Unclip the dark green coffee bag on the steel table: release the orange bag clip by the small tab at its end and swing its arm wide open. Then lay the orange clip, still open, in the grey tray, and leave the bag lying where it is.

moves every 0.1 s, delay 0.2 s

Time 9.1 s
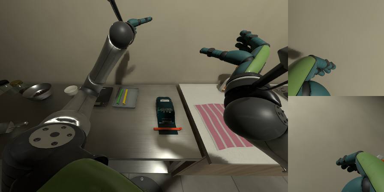C544 R556521326473491596593472523096t515488623i521606624m504606625r487607622l472604602e611579246 L495517391567487573567469433096t515512623i521394624m504394625r487393622l472396602e429583340

hold
Lm500502500
Li498500500m500519499r500511501l500502501
Li496500500m500544485r500542494l502524507
Li495500500m502555462r502564467l506554496
Lm502542456r503552448l507561468
Li498500500m502518468r502524456l504538454
Ll502512463
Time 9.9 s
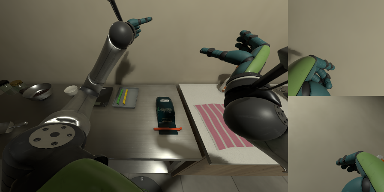C544 R556521326473491596593472524096t515488623i521606624m504606625r487607622l472604602e611579246 L495517391567487573567469433073t515512623i516395624m505452591r489457592l477449598e429583340

Lm500501494r500500495l500500483
Li500501500m500500496r500499495l501500494
L504499500501503503500t500494501i500506501
L511498500503506508500t500489501i500511501
L518498499505510512500t500488501i499515501r500500499
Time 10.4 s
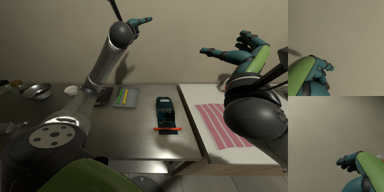C544 R556521326473491596593472524096t515488623i521606624m504606625r487607622l472604602e611579246 L496517391569488572566471431069t515511623i516397624m506456575r490460567l479461560e428582340

L523498497506513515500t500487500i500514500
L526498494508515518500t500487500i500513500
L529498492510517519500t500487500i500512500e488489499
L531499489512519520500t500487500i500513500
L531501487514519520500t500488500i500512500
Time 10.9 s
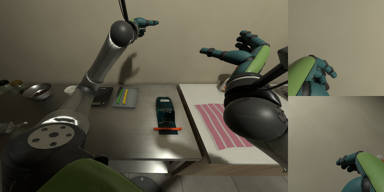C544 R556521326473491596593472523096t515488623i521606624m504606625r487607622l472604602e611579246 L510516388586503552552499414038t515491624i515419625m506456575r490460566l479461559e425578340

L530502485515518519500t500490500i500510500
L529503483516518518500t500491500i500504500
L528505480518517517500t500501500e492491499
L527506480519517515500t501491498i501512497m500500498r500500498l500500499
L527507478520517515500t500499500i500502500m500501500r500500499l500500501
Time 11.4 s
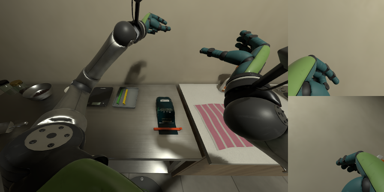C544 R556521326473491596593472523096t515488623i521606624m504606625r487607622l472604602e611579246 L527518378593525526515538409018t515477624i516431625m506456575r490460566l479461559e421574340

L525509478521516514500t500493499i500505499m500500499l500499500
L524512478522515513500t501484496i502513496m500500498r500500498l500499498
L524515478523514513500t500498500i500501500m500499500r500500501l501500500
L524517479524514513500t500505502i499493502m500500501l500501501
L523520480524513512500t499510503l500500501
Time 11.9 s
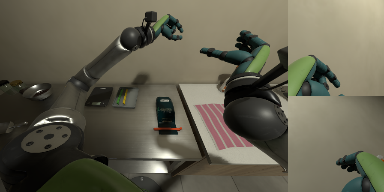C544 R556521326473491596593472523096t515488623i521606624m504606625r487607622l472604602e611579246 L541525365589543513476570433000t516464622i517444622m506456572r490460564l479460558e420571341

L522525481525512512500e501491502
L522529483524510512500e503490503
L522534485524510513500
L521538486524510514500
L520542487524510516500
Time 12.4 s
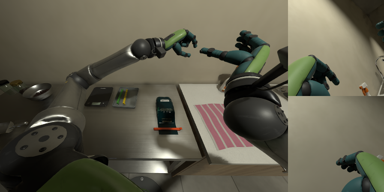C544 R556521326473491596593472523096t515488623i521606624m504606625r487607622l472604602e611579246 L553540356580557518447582478014t515474625i516433626m506456574r490460566l478461559e422566342

L517543487522510516500
L515547487522511517500
L513546487521512517500
L510546486520514517500
L507546486519516517500
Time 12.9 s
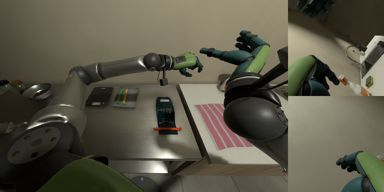C544 R556521326473491596593472523096t515488623i521606624m504606625r487607622l472604602e611579246 L562565348565569530424561524014t515474625i516433626m506456574r490460566l478461559e428560345

L504545485518517516500
L502544484517518516500
L499543483516520515500
L496540483514522514500
L494538483513524513500e515505503
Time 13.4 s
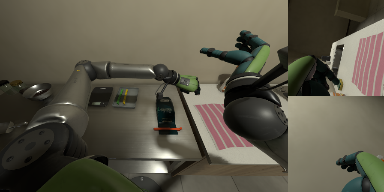C544 R556521326473491596593472523096t515488623i521606624m504606625r487607622l472604602e611579246 L563591340554576535427522564014t515474625i516433626m506456574r490460566l478461559e435556347

L493536482513525512500
L491532483511525511500
L490528484509524509500
L490524486507523507500
L491520488505521506500
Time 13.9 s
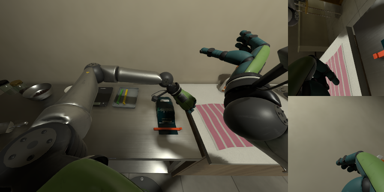C544 R556521326473491596593472523096t515488623i521606624m504606625r487607622l472604602e611579246 L559608332552580529458494591014t515474625i516433626m506456574r490460566l478461559e441560348

L491516490504518505500e508503501
L493512492503514503500
L494509494502511502500
L496506496501508502500
L497504498501505501500
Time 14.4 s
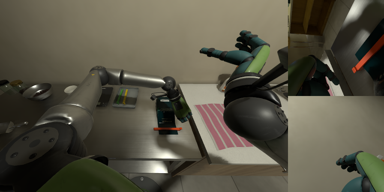C544 R556521326473491596593472523096t515488623i521606624m504606625r487607622l472604602e611579246 L554618325553583517494484598014t515474625i516433626m506456574r490460566l478461559e446564348

L498503498501504501500
hold
hold
L500500500
hold
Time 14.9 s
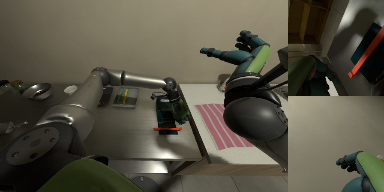C544 R556521326473491596593472524096t515488623i521606624m504606625r487607622l472604602e611579246 L553619324553583515500483598014t515474625i516433626m506456574r490460566l478461559e447564348

hold
L498507499
L496518498500501500500
L497522497
L500520497
L502513497e504503500
L501505498
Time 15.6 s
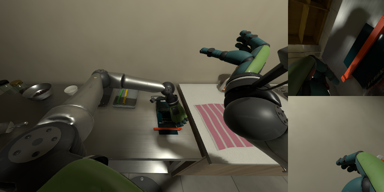C544 R556521326473491596593472524096t515488623i521606624m504606625r487607622l472604602e611579246 L552627323553584514501483598014t515474625i516433626m506456574r490460566l478461559e447568348

hold
hold
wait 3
L501501499
L503501498
L505502498
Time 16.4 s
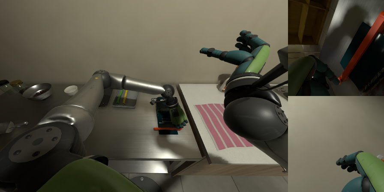C544 R556521326473491596593472524096t515488623i521606624m504606625r487607622l472604602e611579246 L552629322553583514501483598014t515474625i516433626m506456574r490460566l478461559e448568348

L504502498
L503503498
L504503499
L500500500
L498499501
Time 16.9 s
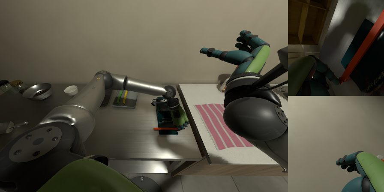C544 R556521326473491596593472523096t515488623i521606624m504606625r487607622l472604602e611579246 L554630321553583514501483598014t515474625i515434625m506456574r490460566l478461559e450569348

Li499499500
Li499499500
hold
hold
L501502500
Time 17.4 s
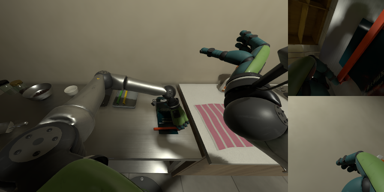C544 R556521326473491596593472524096t515488623i521606624m504606625r487607622l472604602e611579246 L554629322553583514501483598014t515474625i515433625m506456574r490460566l478461559e449569348

L503504500
L502505500
L501504500i500499500
L501499500
L502494500499501501500
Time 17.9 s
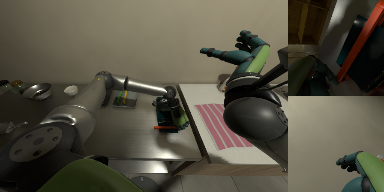C544 R556521326473491596593472523096t515488623i521606624m504606625r487607622l472604602e611579246 L555630322554583514501483599014t515474625i515433625m506456574r490460566l478461559e450570348

L501490497494501500500
L499488493488500500500
L497490492486500500500
L496492492486500500500
L497495495491500500500
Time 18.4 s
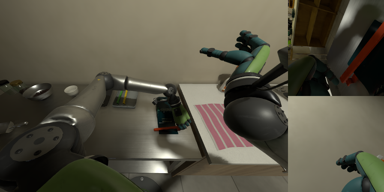C544 R556521326473491596593472524096t515488623i521606624m504606625r487607622l472604602e611579246 L555625318553585501502498600014t515474625i515433625m506456574r490460566l478461559e450572347

hold
hold
hold
L493502500500499500500t500497499i500502500
L486504499500498500500t500495499i500503500r500500499
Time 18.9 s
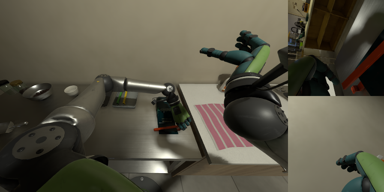C544 R556521326473491596593472523096t515488623i521606624m504606625r487607622l472604602e611579246 L554624317553585494502506600014t515474625i515433625m506456574r490460566l478461559e449573347

L485504499500498500500t500495499m500500498r500500498l501500498e484496499
L487503500t500499500i500501500m500500501r500501500l501500500
L493501500500499500500t500498499i500503499m500500499r500500499l500500499
L498501500t500501500i500501500m500500501r500500501l500500501
hold
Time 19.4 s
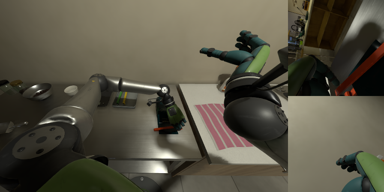C544 R556521326473491596593472524096t515488623i521606624m504606625r487607622l472604602e612579246 L547626317553585496499506600008t515470624i515435625m506457574r490460565l479461558e442572346

Lt500500501i500501501m500500501
Lt500497501i500504500
Li501505500
Lt500495500i501506500
Lt500495500i501505500
Lt500495500i500504500
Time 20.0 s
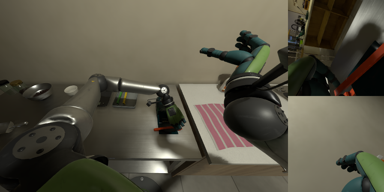C544 R556521326473491596593472523096t515488623i521606624m504606625r487607622l472604602e611579246 L547626317553585496499506600004t515467625i516440626m506457574r490460566l479461559e442572346

Lt500496498i500504498m500500499r500500499
Lm500500498r500500498l500500498
L499499500t500497498m500500497r500500497
L497494500m500500497l500500498
L496487500
